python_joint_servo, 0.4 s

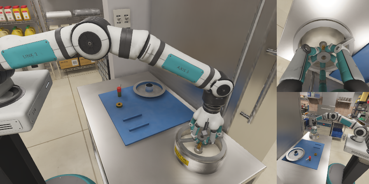R joints 12 69 48 0 63 -98, 770 -147 918, 0 0 -100, 7 100 0, 33, tips 0 -21 146, 23 -8 147, 16 21 148, -16 20 147, -21 -8 147. Torso joints 762. Base. Camera 422 -547 1435, 17 82 -54, 98 -21 0
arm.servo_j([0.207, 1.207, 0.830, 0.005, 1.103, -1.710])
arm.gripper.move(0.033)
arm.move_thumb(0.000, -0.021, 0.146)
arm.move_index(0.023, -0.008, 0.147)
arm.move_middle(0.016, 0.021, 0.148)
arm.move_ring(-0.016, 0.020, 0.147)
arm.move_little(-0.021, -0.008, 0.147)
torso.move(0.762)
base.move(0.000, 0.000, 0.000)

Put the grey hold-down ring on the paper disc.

arm.servo_j([0.207, 1.222, 0.828, 0.006, 1.090, -1.710])
arm.gripper.move(0.019)
arm.move_thumb(0.000, 0.002, 0.132)
arm.move_index(-0.011, 0.002, 0.125)
arm.move_middle(-0.009, -0.010, 0.121)
arm.move_ring(0.008, -0.007, 0.124)
arm.move_little(0.008, 0.003, 0.128)
